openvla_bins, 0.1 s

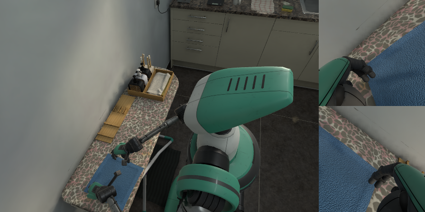R -216 308 1180, 2 68 74, -94 -24 25, 66, tips 15 6 125, 24 87 125, 7 87 125, -10 40 66, -21 39 59. L -299 451 1064, 6 61 79, 89 32 -31, 66, tips 15 -6 125, 24 -87 125, 7 -87 125, -10 -40 66, -21 -39 59. Base. Camera 1903, -5 -65 -76

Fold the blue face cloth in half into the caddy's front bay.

129 132 133 128 128 128 176 128 128 128 128 128 128 128 128 128 128 128 128 128 128 128 128 132 132 128 128 128 176 128 128 128 128 128 128 128 128 128 128 128 128 128 128 128 128 128 128
